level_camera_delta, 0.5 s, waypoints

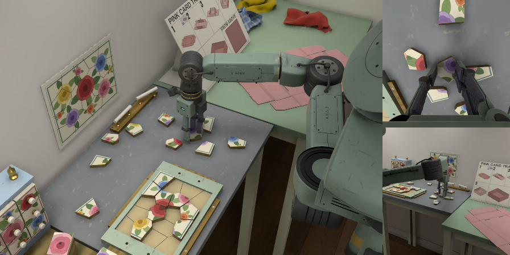R -4 951 1026, 0 100 0, 60 0 80, 39. Base. Camera 976, 0 67 74, 100 1 0

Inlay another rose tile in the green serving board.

R500470498500498500494 B500500500
